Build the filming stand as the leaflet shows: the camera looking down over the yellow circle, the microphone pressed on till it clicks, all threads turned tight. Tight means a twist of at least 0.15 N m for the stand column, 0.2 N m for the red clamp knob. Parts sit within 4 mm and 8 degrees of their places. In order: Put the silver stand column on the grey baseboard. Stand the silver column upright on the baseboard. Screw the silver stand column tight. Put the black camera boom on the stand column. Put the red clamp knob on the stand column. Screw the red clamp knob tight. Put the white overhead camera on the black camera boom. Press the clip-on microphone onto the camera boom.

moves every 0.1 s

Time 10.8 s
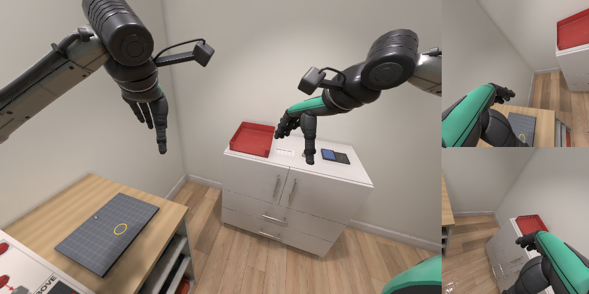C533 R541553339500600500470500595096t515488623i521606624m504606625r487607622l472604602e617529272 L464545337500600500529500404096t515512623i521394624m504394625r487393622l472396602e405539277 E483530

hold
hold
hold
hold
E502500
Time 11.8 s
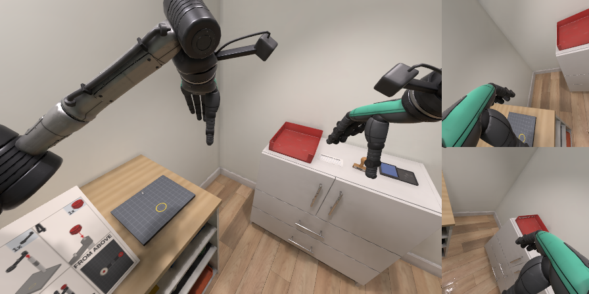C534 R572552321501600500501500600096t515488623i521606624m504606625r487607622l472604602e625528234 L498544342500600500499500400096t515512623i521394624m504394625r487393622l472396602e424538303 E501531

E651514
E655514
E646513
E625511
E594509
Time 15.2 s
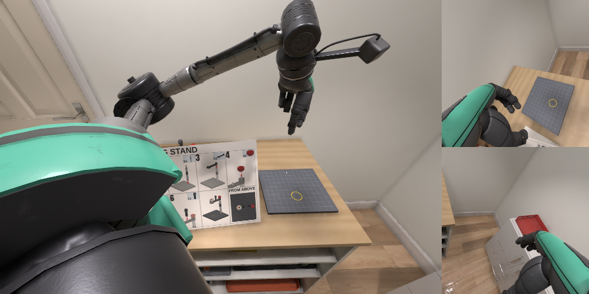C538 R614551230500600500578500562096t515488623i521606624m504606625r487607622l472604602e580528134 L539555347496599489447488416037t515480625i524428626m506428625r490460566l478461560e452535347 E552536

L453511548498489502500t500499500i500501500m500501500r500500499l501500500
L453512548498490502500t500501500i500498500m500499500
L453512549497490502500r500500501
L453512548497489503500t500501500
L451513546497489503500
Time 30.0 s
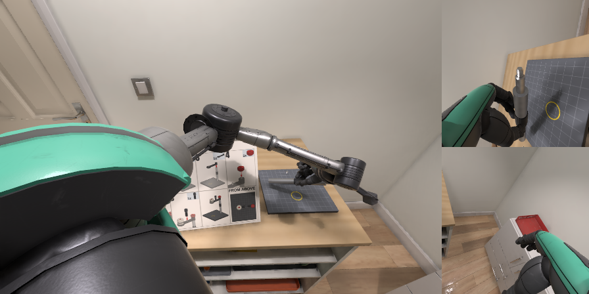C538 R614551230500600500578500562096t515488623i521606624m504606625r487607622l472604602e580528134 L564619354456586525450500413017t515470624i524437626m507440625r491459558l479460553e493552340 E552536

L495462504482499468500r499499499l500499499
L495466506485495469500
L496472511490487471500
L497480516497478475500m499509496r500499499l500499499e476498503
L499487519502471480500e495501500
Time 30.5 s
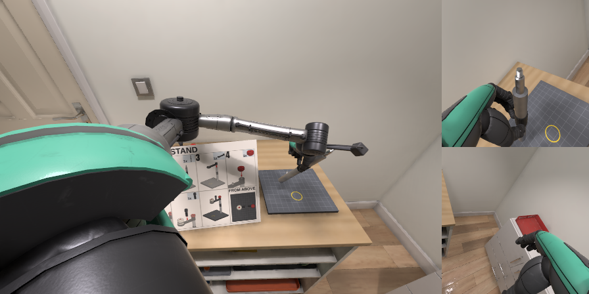C538 R614551230500600500578500562096t515488623i521606624m504606625r487607622l472604602e580528134 L564604359508600505471507405017t515470624i524437626m506440625r490458556l478458551e469549347 E552536

L500491521504468484500e507503499
L501494520504467485500
L501493520505467486500
L501492520505467486500
L501492520505467485500
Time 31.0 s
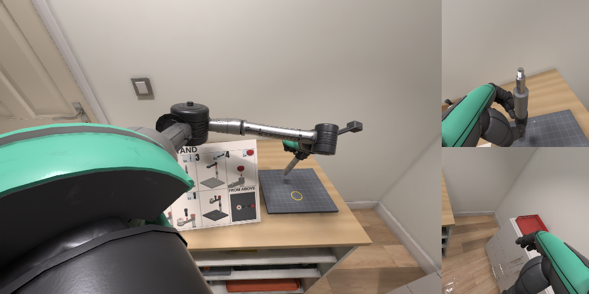C538 R614551230500600500578500562096t515488623i521606624m504606625r487607622l472604602e580528134 L565600369524595520525514404017t514470624i524437626m506440625r490458556l478458551e474551346 E552536

L502493519505466485500e524506493
L502493519505467485500e526505492
L503492519505467486500e527504491
L501494518505469487500e526505490
L502494516505473488500e524504490
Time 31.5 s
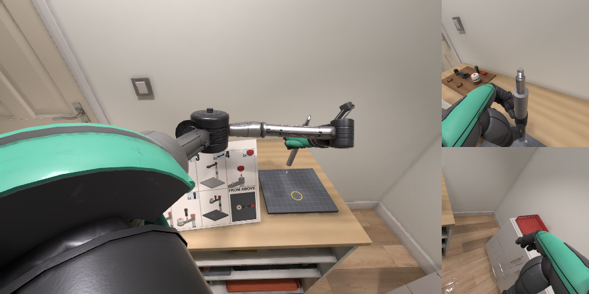C538 R614551230500600500578500562096t515488623i521606624m504606625r487607622l472604602e580528134 L566597381529584546579506439017t514470624i524437626m506440625r490458556l478458551e487554341 E552536

L501495513504479490500e520502491
L501496509502484493500e515501493
Re499498500 L500497505501490496500e510500495
L500498502501495498500e505500498
hold
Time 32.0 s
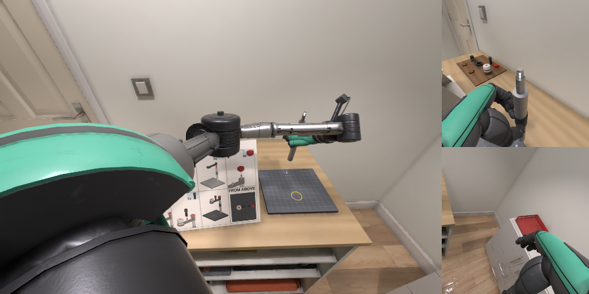C538 R614551230500600500578500562096t515488623i521606624m504606625r487607622l472604602e580528134 L567595385526580554590500457017t514470624i524437626m506440625r490458556l478458551e494555338 E552536

hold
hold
hold
hold
L501505498498493500500
L502512497496487500500t504481494
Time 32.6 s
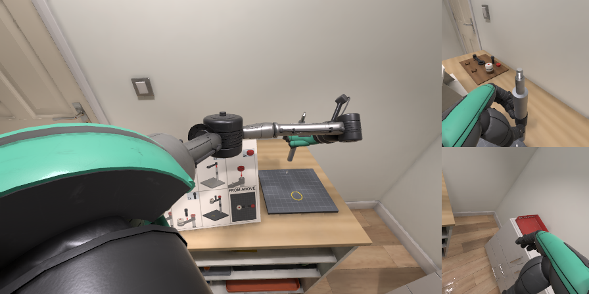C538 R614551230501600500578500562096t515488623i521606624m504606625r487607622l472604602e580528134 L567597385523581554593499462017t514470624i524437626m506440625r490458556l478458551e495555338 E552536

L503521496495483500500
L502524496495484501500
L501523497497489500500
L500517498499496500500
L499509500
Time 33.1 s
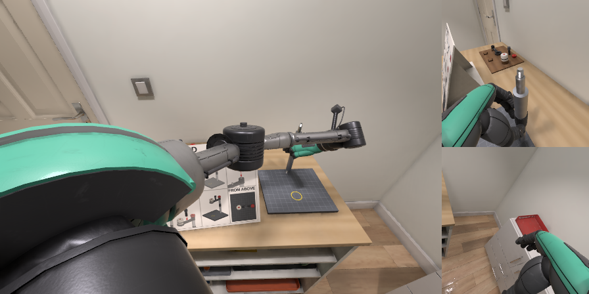C538 R614551230500600500578500562096t515488623i521606624m504606625r487607622l472604602e580528134 L567608384512584553598498480017t514470624i524437626m506440625r490458556l478458551e506558329 E552536

L499502500
hold
hold
hold
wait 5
L500502499
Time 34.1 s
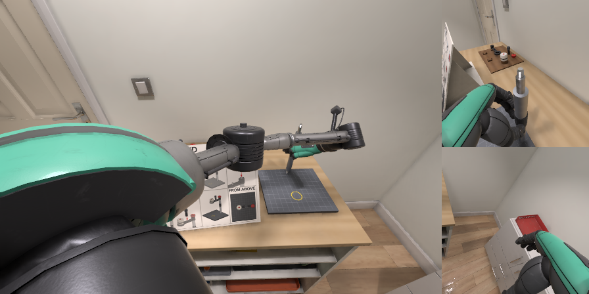C538 R614551230500600500578500562096t515488623i521606624m504606625r487607622l472604602e580528134 L567608384512584553598498480017t514470624i524437626m506440625r490458556l478458551e507558329 E552536

L500504499501500501500
L500505499
L500504500
L500504500
L500504499
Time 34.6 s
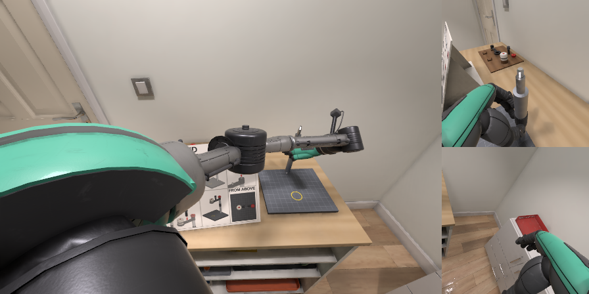C538 R614551230500600500578500562096t515488623i521606624m504606625r487607622l472604602e580528134 L567610384512584553598499480017t514470624i524437626m506440625r490458556l478458551e507559328 E552536

L499504499
L499503500
L500503500
L500499500
hold
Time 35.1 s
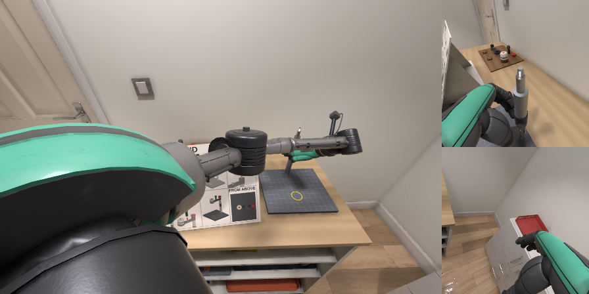C538 R614551230501600500578500562096t515488623i521606624m504606625r487607622l472604602e580528134 L567612384512584553598499480017t514470624i524437626m506440625r490458556l478458551e508560328 E552536

hold
hold
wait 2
L501499500
L501499500500504500500
L500499500500508499500
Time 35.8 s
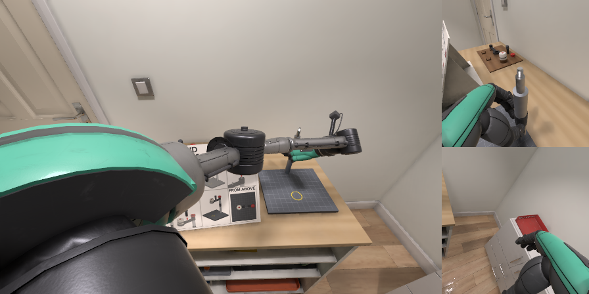C538 R614551230500600500578500562096t515488623i521606624m504606625r487607622l472604602e580528134 L567612384512584553598499478017t514470624i524437626m506440625r490458556l478458551e507560328 E552536

L499499501500513499500
L499499502500517500500
L499499502500519500500
L499499502500520500500
L499499502500520499500
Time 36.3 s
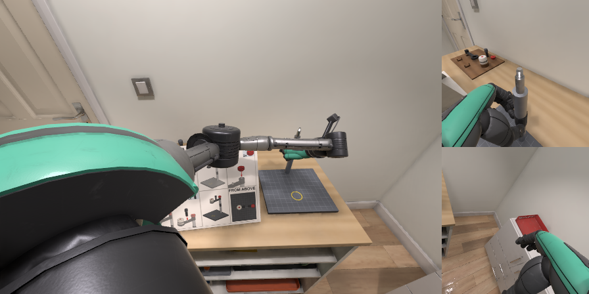C538 R614551230500600500578500562096t515488623i521606624m504606625r487607622l472604602e580528134 L566612384528584546586499449017t514470624i524437626m506440625r490458556l478458551e494562336 E552536

L499499502500520499500
L499499502500519500500
L500499503501519500500
L500499503501519500500
L500499503500520499500
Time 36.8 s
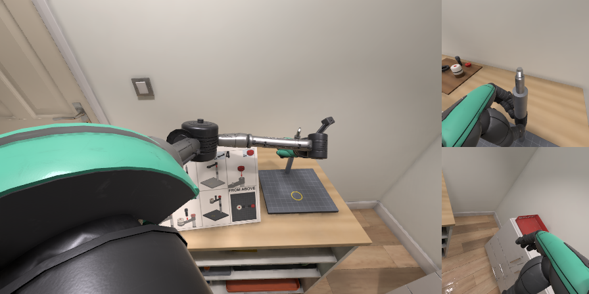C538 R614551230500600500578500562096t515488623i521606624m504606625r487607622l472604602e580528134 L566612385540584537568499426017t514470624i524437626m506440625r490458556l478458551e480562342 E552536

L500499503500520499500
L501499503500520499500
L501499503500519500500t505482494i499512496
L501499503500519500500
L501499503500517500500
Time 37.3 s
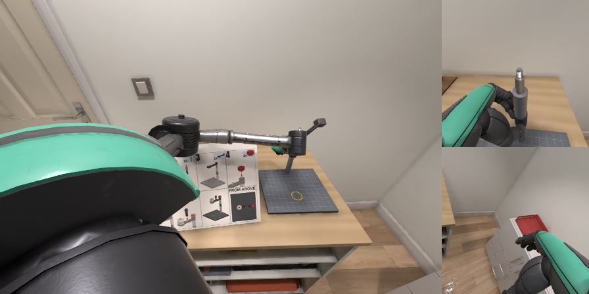C538 R614551230500600500578500562096t515488623i521606624m504606625r487607622l472604602e580528134 L566612385551584519537499407017t514470624i524437626m506440625r490458556l478458551e468559344 E552536

L500499502500515499500
L501499501500509499500
L501499500
hold
hold
L502499500500503500500t503488497i499507498m499505498
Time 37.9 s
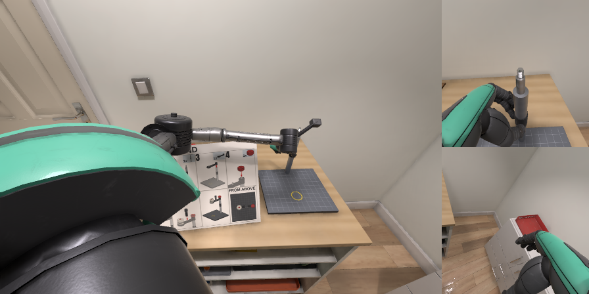C538 R614551230500600500578500562096t515488623i521606624m504606625r487607622l472604602e580528134 L565612385553584514527499404017t514470624i525437626m506440625r490458556l478458551e463558345 E552536

L502495500t501498500i500501500m500501500
L502476498500492500500t500501500i500499500m500499500
L504456498500479501500t500501500i500499500m501498500
L506454499495472510500t501501500i500498500m500497500e547487499
L507465500488472521500t501502500i500497500m500497500
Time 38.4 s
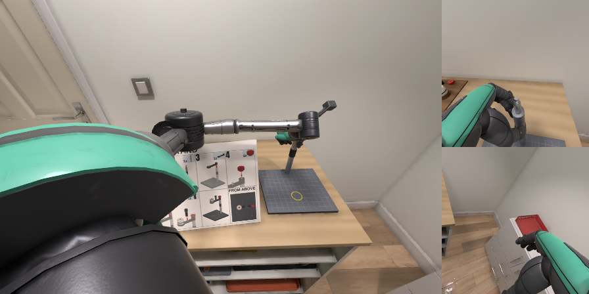C538 R614551230501600500578500562096t515488623i521606624m504606625r487607622l472604602e580528134 L567598386541589522551498414022t514473624i525435626m506438625r490458556l478458551e471556345 E552536

L508473500484474526500t501505500i500495500m500493500r500500503l501502502
L506484499485480521500i499496500r500501504l500501503
L504493499488486515500t500501500r500503504l501502506
L501499501490489511500t500499500r500501505
L502499501490490510500r500501505l500500503
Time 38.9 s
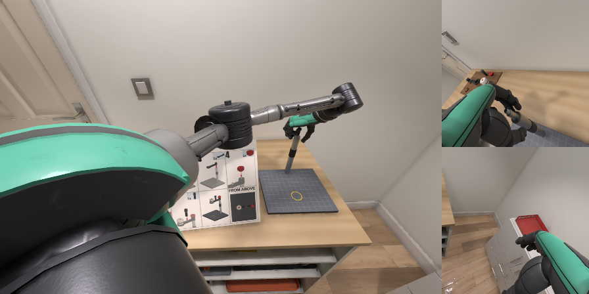C538 R614551230500600500578500562096t515488623i521606624m504606625r487607622l472604602e580528134 L567593385509599509572499431030t515476624i524430626m506431625r490460561l479461557e500548337 E552536

L502499501491491509500r500500504l500500502
L502499500494494506500l500500502
hold
L499500500500499501500r500500501
hold
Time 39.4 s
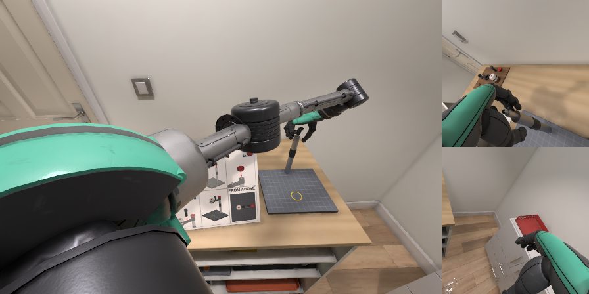C538 R614551230500600500578500562096t515488623i521606624m504606625r487607622l472604602e580528134 L568592385500600500578500438030t515476624i524430626m506431625r490460566l479460559e513544328 E552536

L499500500500500500500
L500500500500501500500t500496500i500506499m500504500
Lt500495500i500507499m500505500
L500500500500502500500t500495500i500506500m500505500
L500499500500503500500t500496500i499500500m500505500
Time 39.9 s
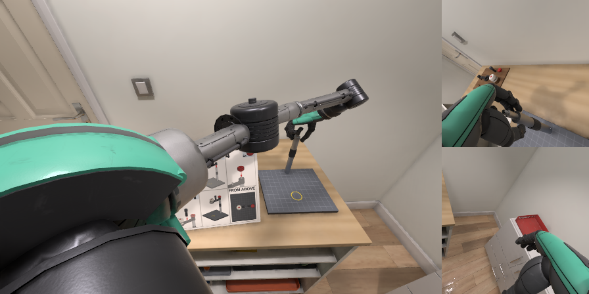C538 R614551230500600500578500562096t515488623i521606624m504606625r487607622l472604602e580528134 L568593386500600500577500436020t515471624i524436626m506436625r490460566l479460559e512544328 E552536

L500499500500503500500t500496500i500499500m500505500
L500500500500504500500t500496500m500500499
L500500500500509500500t500500499i500501500m500501500
L500500500500520500500t500495498i499504499m500505498r500500499
L499499501500533499500t501488496i499507498m500509497r500500497l500500498e456508529
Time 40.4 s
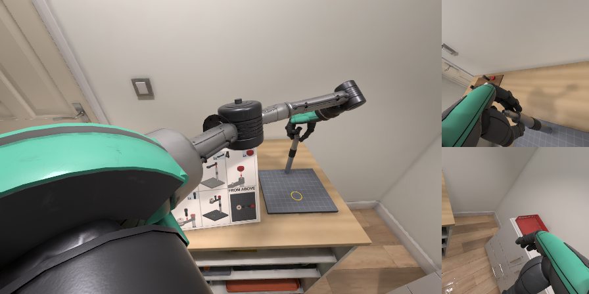C538 R614551230500600500578500562096t515488623i521606624m504606625r487607622l472604602e580528134 L568592386499600501567501426017t515468624i524435625m506437626r490460566l479460559e505546334 E552536

L498500501499546499500t501483495i499510497m499510496l501500497
L498499500499554500500i499508498r500500497e440502528
Re499497500 L498499500500557500500t501483494r500500497l501499498
L498499501500557500500r500500497l500500498
L498499501499558499500r500500497l500500498
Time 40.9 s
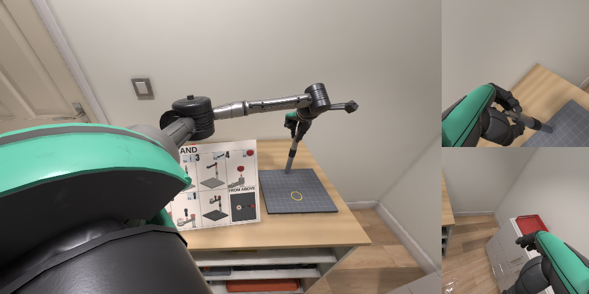C538 R614551230500600500578500562096t515488623i521606624m504606625r487607622l472604602e580527134 L567593385499600501474500403014t516467624i524437625m505439625r490460561l479460555e478547346 E552536

L498500502499557499500
L498500502499555499500t500484495r500499497l500499498
L498500502499553499500e480497502
L499500503499551499500
L499500503499549499500t499485495i499509497r499499499l500499498
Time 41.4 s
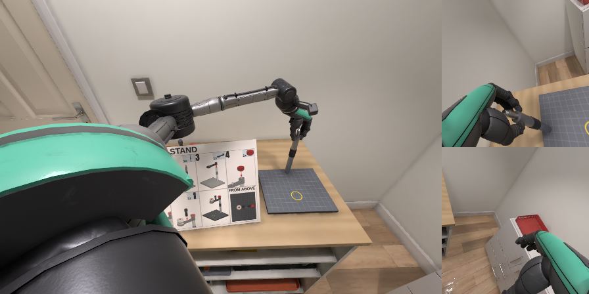C538 R614551230500600500578500562096t515488623i521606624m504606625r487607622l472604602e580527134 L566592386500600500407500463013t516466624i524436625m505439625r490459557l478459553e464547348 E552536

L499500503500549499500
L499500503500549499500
L499500503499547500500r500499499
L500500503499543500500
L500499502499532499500
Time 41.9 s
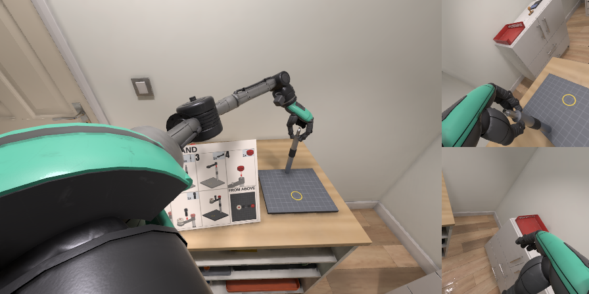C538 R614551230500600500578500562096t515488623i521606624m504606625r487607622l472604602e580527134 L567593387500600500409500541013t517466624i524436625m505439625r490458556l478458551e481548345 E552536

L499499501499517499500
hold
Lt498486495m501508497r500499499
hold
Lt498488496i498508498m500507497r500499500
